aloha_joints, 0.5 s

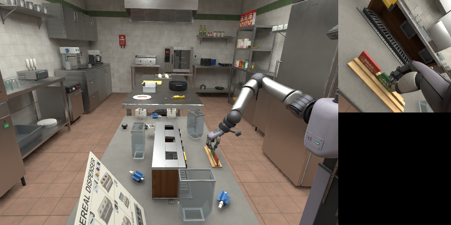R joints 137 63 19 125 -134 -39 80, 462 -225 52, 0 0 -100, 100 1 0, 0, tips 13 32 104, 20 45 105, 5 45 106, -9 34 50. Torso joints 737. Base. Camera 740 656 563, -4 -94 -33, -100 4 2
[2.384, 1.095, 0.327, 2.181, -2.344, -0.687, 1.402, 0.00, 0.013, 0.032, 0.104, 0.020, 0.045, 0.105, 0.005, 0.045, 0.106, -0.009, 0.034, 0.050, 0.737, 0.000, 0.000, 0.000]

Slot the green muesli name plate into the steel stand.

[2.597, 1.035, 0.280, 2.139, -2.020, -0.672, 1.180, 0.00, 0.014, 0.046, 0.100, 0.018, 0.041, 0.104, 0.004, 0.037, 0.102, -0.009, 0.035, 0.049, 0.737, 0.000, 0.000, 0.000]
